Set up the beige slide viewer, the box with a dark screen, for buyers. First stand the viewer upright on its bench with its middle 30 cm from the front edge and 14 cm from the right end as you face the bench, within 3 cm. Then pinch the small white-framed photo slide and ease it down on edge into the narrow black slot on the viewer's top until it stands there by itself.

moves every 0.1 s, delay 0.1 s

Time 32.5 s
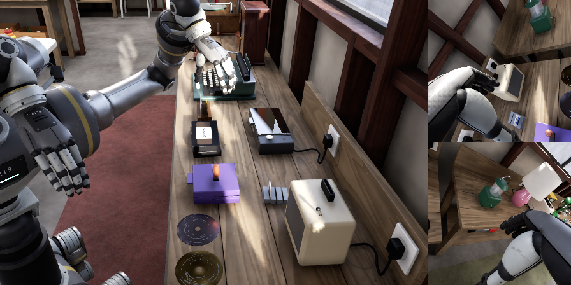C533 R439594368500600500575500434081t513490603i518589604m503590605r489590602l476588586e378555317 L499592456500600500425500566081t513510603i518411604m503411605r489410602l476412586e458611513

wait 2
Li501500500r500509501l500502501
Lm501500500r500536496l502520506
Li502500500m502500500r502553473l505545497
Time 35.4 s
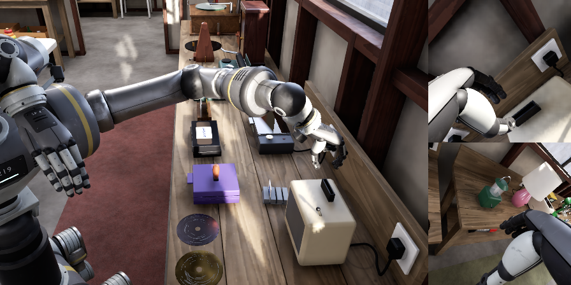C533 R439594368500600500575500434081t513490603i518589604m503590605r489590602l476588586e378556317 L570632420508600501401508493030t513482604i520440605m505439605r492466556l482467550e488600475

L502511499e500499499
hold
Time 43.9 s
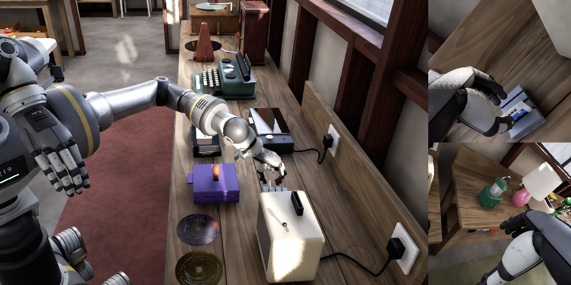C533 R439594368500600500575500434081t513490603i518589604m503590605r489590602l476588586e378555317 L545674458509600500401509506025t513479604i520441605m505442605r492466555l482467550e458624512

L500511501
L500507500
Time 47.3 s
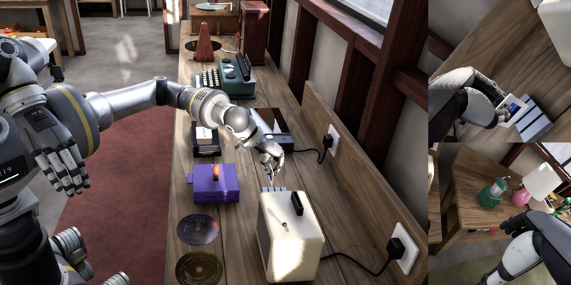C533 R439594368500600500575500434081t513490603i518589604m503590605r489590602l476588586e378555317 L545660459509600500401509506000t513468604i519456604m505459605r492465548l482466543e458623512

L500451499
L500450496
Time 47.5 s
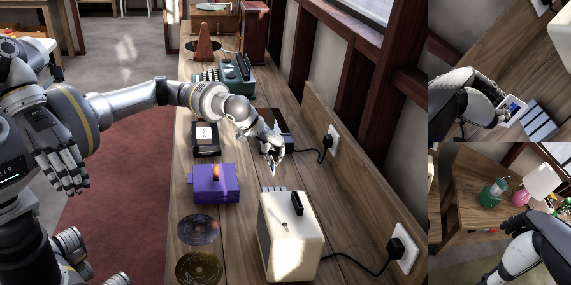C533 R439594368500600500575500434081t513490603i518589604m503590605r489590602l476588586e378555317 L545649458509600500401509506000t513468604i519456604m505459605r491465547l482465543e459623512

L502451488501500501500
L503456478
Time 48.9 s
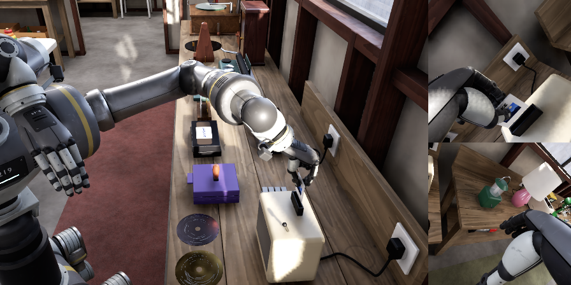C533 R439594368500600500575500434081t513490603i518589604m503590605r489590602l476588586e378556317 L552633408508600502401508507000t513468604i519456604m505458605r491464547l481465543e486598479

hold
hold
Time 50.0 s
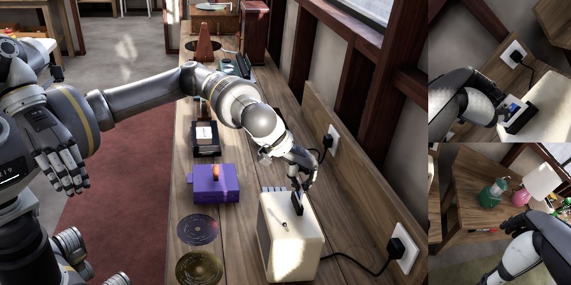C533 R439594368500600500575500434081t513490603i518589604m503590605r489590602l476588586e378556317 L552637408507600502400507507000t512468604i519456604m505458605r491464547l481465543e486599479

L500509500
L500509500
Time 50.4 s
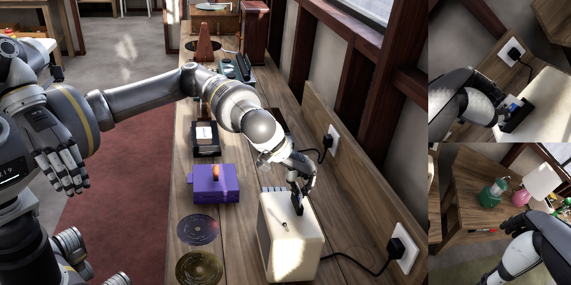C533 R439594368500600500575500434081t513490603i518589604m503590605r489590602l476588586e378556317 L552641408507600502401507507000t512468604i519456604m505458605r491464547l481465543e486600479

hold
hold
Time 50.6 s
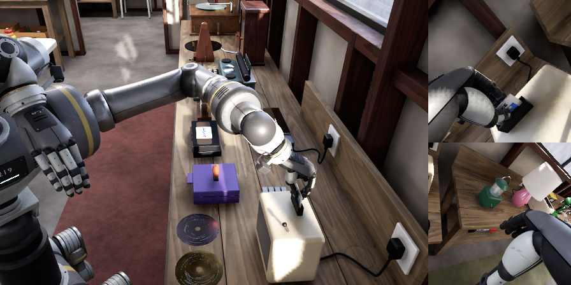C533 R439594368500600500575500434081t513490603i518589604m503590605r489590602l476588586e378556317 L552641408507600502401507507000t512468604i519456604m505458605r491464547l481465543e486600479

Lt500496499i500501500m500502499
Lt500501500i500501500m500501500
Li500499500m500499500
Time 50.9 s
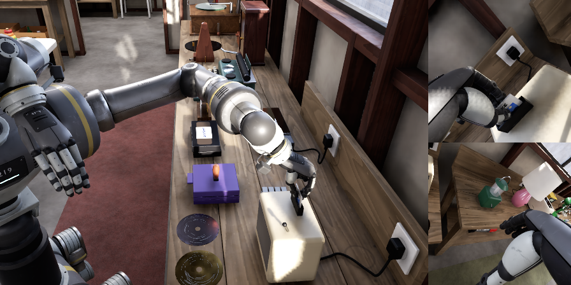C533 R439594368500600500575500434081t513490603i518589604m503590605r489590602l476588586e378556317 L551641408507600502401507507000t513468605i520456605m505458606r491464547l481465543e486600479

hold
Lt500501500i500498500m500498500
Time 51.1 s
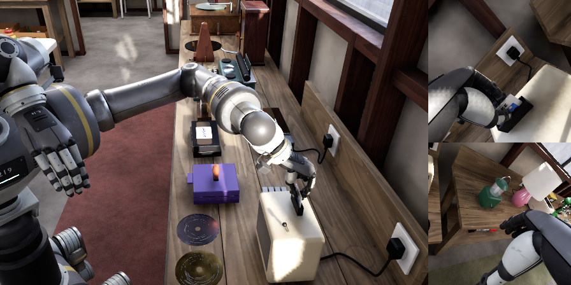C533 R439594368500600500575500434081t513490603i518589604m503590605r489590602l476588586e378556317 L551641408507600502401507507001t513470605i519455605m505458606r491464547l481465543e486600479

Li500498500
Lt500505500i500495500m500495500
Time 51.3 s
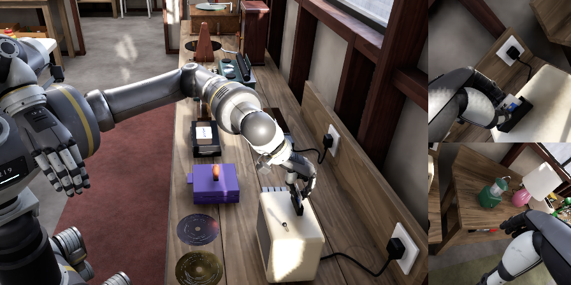C533 R439594368500600500575500434081t513490603i518589604m503590605r489590602l476588586e378556317 L552641408507600502400507507002t513470605i519454605m505457606r491464547l481465543e486600479

Lt500508500i500491501m500488500r500500501l500501501
Lt500510500i500488501m500486500r500502505l500501503
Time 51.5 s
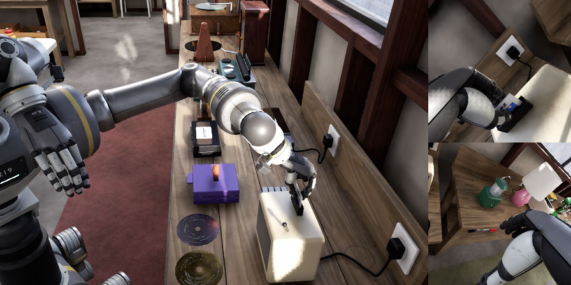C533 R439594368500600500575500434081t513490603i518589604m503590605r489590602l476588586e378556317 L551641408507600502401507507007t512473605i519452605m505454606r491464547l481465543e486600479

Lm500489500r500501504l500501504
Lr500502506
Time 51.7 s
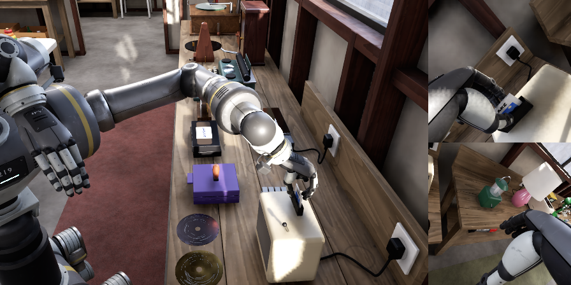C533 R439594368500600500575500434081t513490603i518589604m503590605r489590602l476588586e378556317 L552641408507600502401507507022t512479605i519444606m505444606r491465550l481466545e486600479

Ll501501504
hold
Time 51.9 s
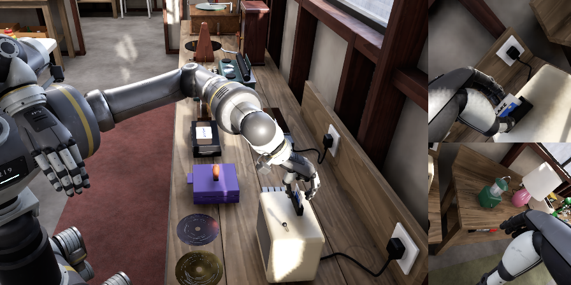C533 R439594368500600500575500434081t513490603i518589604m503590605r489590602l476588586e378556317 L552641408507600502401507507027t512481605i519441606m505441606r491466553l481466547e486600479

Lr500500502
L500494500
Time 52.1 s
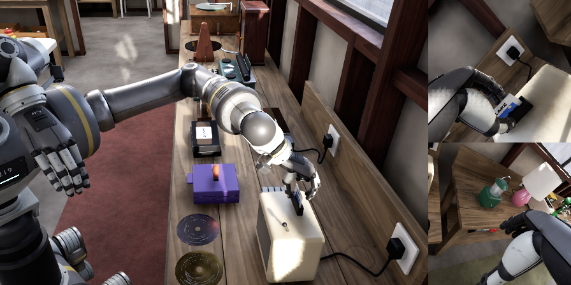C533 R439594368500600500575500434081t513490603i518589604m503590605r489590602l476588586e378556317 L552641408507600502401507507028t512481605i519441606m505441606r491466554l482467549e486600479

L500483500l500500501
L497471500
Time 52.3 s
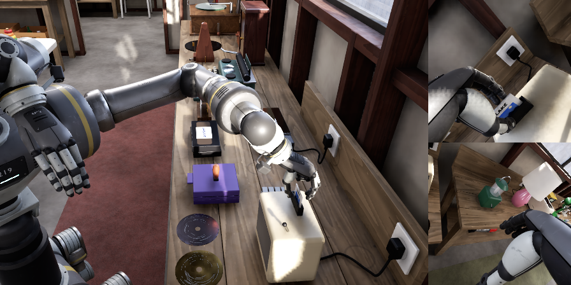C533 R439594368500600500575500434081t513490603i518589604m503590605r489590602l476588586e378556317 L552639409507600502401507507028t512481605i519441606m505441606r491466555l482467549e486599479

L492462499e498491500
L483461499e498493501
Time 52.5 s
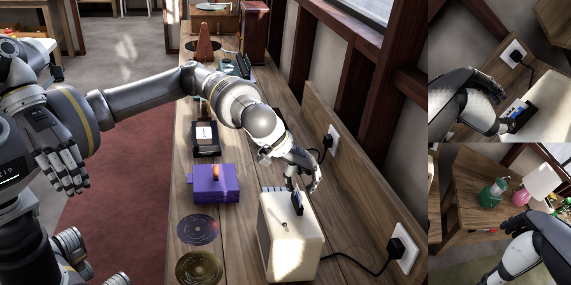C533 R439594368500600500575500434081t513490603i518589604m503590605r489590602l476588586e378555317 L551632409507600502401507507028t512481605i519441606m505441606r491466555l482467550e486597479

L472465498
L467470498
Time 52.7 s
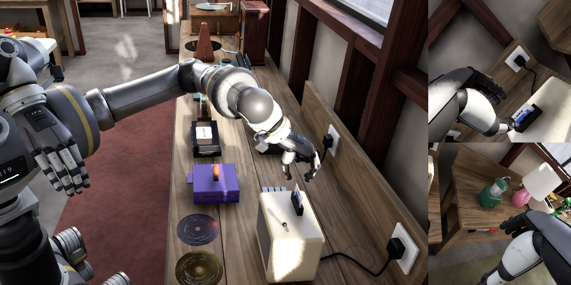C533 R439594368500600500575500434081t513490603i518589604m503590605r489590602l476588586e378556317 L546623408507600502401507507028t512481605i519441606m505440606r491466555l482467550e485595480

L468473497
L476482498
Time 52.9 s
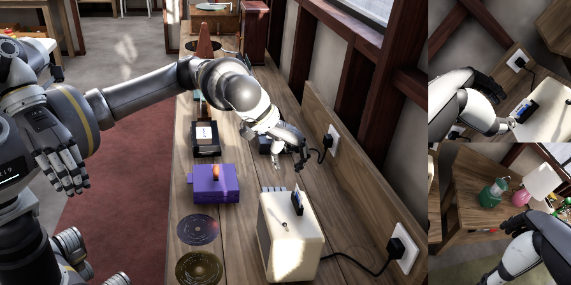C533 R439594368500600500575500434081t513490603i518589604m503590605r489590602l476588586e378556317 L539617408507600502401507507028t512481605i519441606m505440606r491466555l482467550e484594481

L489492499
hold
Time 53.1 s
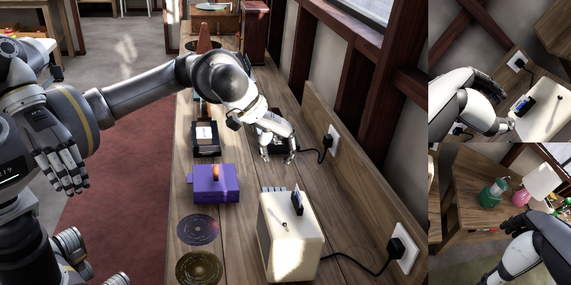C533 R439594368500600500575500434081t513490603i518589604m503590605r489590602l476588586e378556317 L534614407507600502401507507028t512481605i519441606m505441606r491466555l482467550e484593482

hold
hold
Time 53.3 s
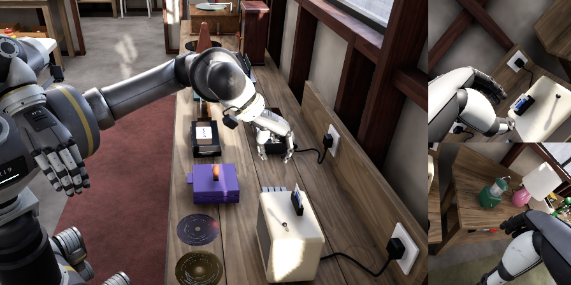C533 R439594368500600500575500434081t513490603i518589604m503590605r489590602l476588586e378556317 L534614407507600502401507507028t512481605i519441606m505440606r491466555l482467550e484593482

hold
hold
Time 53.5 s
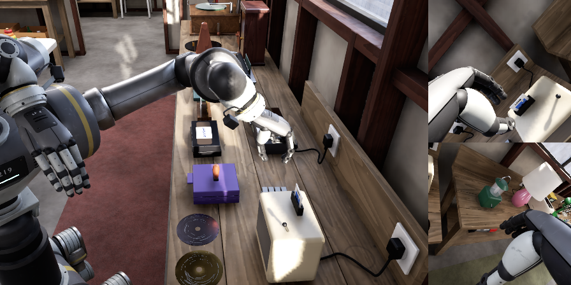C533 R439594368500600500575500434081t513490603i518589604m503590605r489590602l476588586e378556317 L534613407507600502401507507028t512481605i519441606m505440606r491466555l482467550e484593482

hold
hold
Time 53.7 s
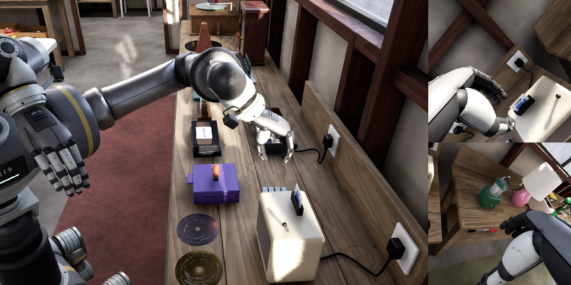C533 R439594368500600500575500434081t513490603i518589604m503590605r489590602l476588586e378556317 L534614407507600502401507507028t512481605i519441606m505441606r491466555l482467550e484593482

hold
hold
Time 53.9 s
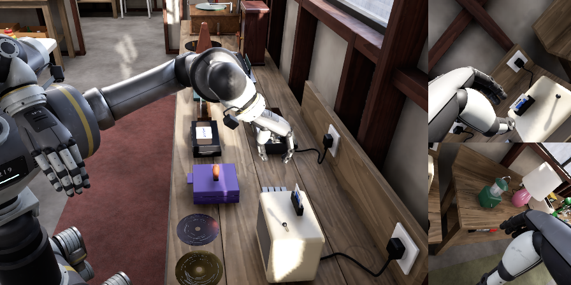C533 R439594368500600500575500434081t513490603i518589604m503590605r489590602l476588586e378556317 L534614407507600502401507507028t512481605i519441606m505441606r491466555l482467550e484593482

hold
hold
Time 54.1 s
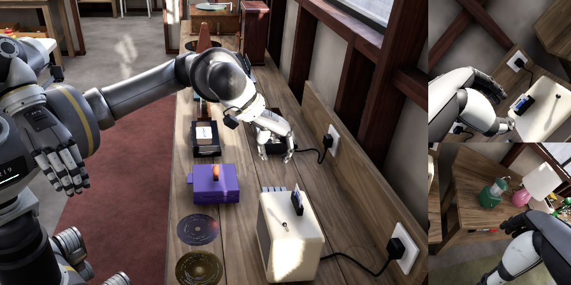C533 R439594368500600500575500434081t513490603i518589604m503590605r489590602l476588586e378556317 L534614407507600502401507507028t512481605i519441606m505440606r491466555l482467550e484593482

hold
hold
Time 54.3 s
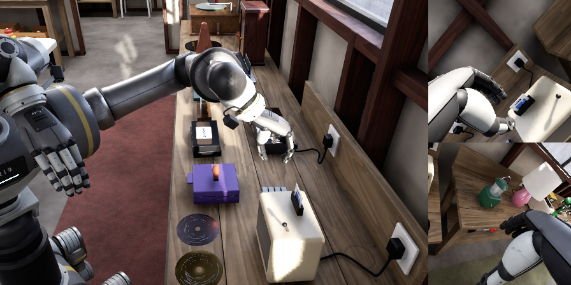C533 R439594368500600500575500434081t513490603i518589604m503590605r489590602l476588586e378556317 L534614407507600502401507507028t512481605i519441606m505440606r491466555l482467550e484593482

done
